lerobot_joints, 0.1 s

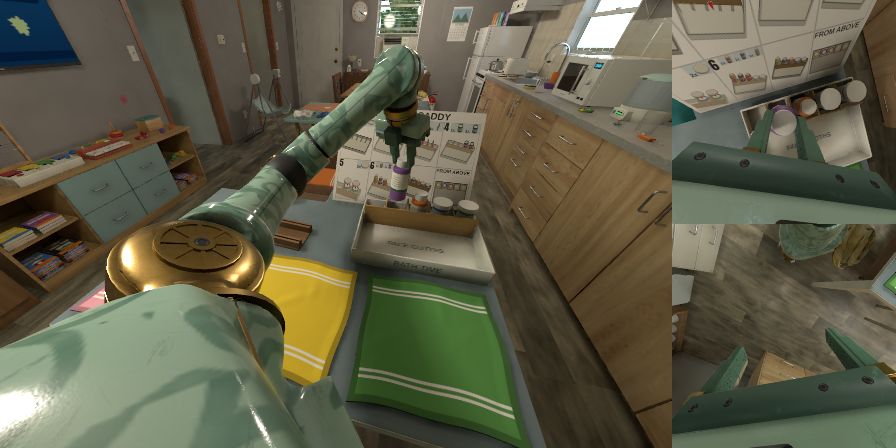R joints 141 62 -101 117 -109 129 -170, 401 -286 238, 0 0 -100, 0 100 0, 110. L joints 75 60 -27 88 112 -139 -100, 559 501 192, 36 12 -92, 32 -95 0, 31. Torso joints 257. Base. Head 62 38. Camera 142 76 434, 37 70 -61, 88 -47 0
{"right_j1.pos": 141.0, "right_j2.pos": 62.0, "right_j3.pos": -101.3, "right_j4.pos": 117.3, "right_j5.pos": -108.7, "right_j6.pos": 128.9, "right_j7.pos": -169.8, "right_grip.pos": 100, "left_j1.pos": 74.8, "left_j2.pos": 60.1, "left_j3.pos": -26.7, "left_j4.pos": 87.9, "left_j5.pos": 112.5, "left_j6.pos": -139.0, "left_j7.pos": -99.9, "left_grip.pos": 28, "t1.pos": 256.6, "forward.pos": 0.0, "left.pos": 0.0, "turn_left.pos": 0.0, "pan.pos": 62.1, "tilt.pos": 37.9}

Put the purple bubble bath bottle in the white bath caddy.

{"right_j1.pos": 141.0, "right_j2.pos": 62.1, "right_j3.pos": -101.3, "right_j4.pos": 117.3, "right_j5.pos": -108.7, "right_j6.pos": 128.9, "right_j7.pos": -169.8, "right_grip.pos": 100, "left_j1.pos": 73.5, "left_j2.pos": 59.9, "left_j3.pos": -26.2, "left_j4.pos": 88.3, "left_j5.pos": 111.2, "left_j6.pos": -137.8, "left_j7.pos": -100.5, "left_grip.pos": 18, "t1.pos": 256.6, "forward.pos": 0.1, "left.pos": -0.1, "turn_left.pos": 0.0, "pan.pos": 62.0, "tilt.pos": 37.9}
